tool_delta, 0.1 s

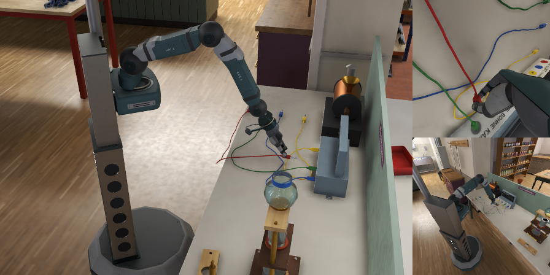R 308 1130 1597, 45 59 -68, 33 60 73, 2, tips 15 35 124, 16 60 125, 7 45 63. Base. Camera 1970, -1 54 84, 100 2 0

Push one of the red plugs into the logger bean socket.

R467534511496494487498t502519493i503483494m500500500 B500500500
